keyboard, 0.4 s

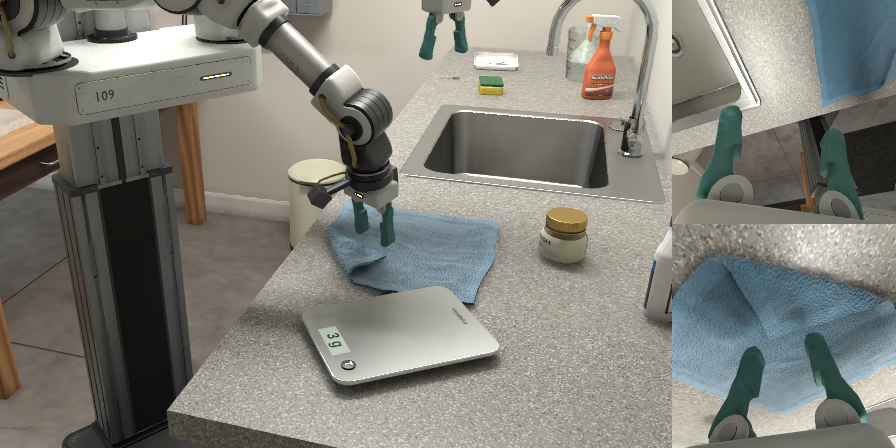R 59 482 992, 11 98 17, -69 -5 72, 38. L 186 258 1242, 0 100 0, -78 0 -63, 72. Camera 538, 0 43 90, 100 0 0

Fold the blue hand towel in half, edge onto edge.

R> f23
